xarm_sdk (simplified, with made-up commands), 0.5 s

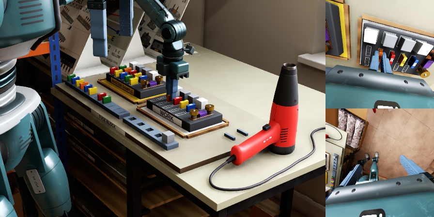R 405 -299 1249, 0 0 -100, 0 -100 0, 110. L 313 452 849, -1 0 -100, 77 -63 -1, 8. Base. Camera 701 -1093 1491, -24 89 -40, 96 26 1
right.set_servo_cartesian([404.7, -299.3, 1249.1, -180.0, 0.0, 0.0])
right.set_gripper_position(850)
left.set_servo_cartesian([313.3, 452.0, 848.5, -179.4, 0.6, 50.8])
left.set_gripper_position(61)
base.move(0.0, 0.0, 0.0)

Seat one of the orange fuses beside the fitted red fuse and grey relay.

right.set_servo_cartesian([404.4, -299.3, 1248.8, -180.0, 0.0, 0.0])
left.set_servo_cartesian([313.4, 452.0, 848.5, -179.4, 0.5, 50.7])
left.set_gripper_position(177)
base.move(-0.2, -0.1, 0.0)
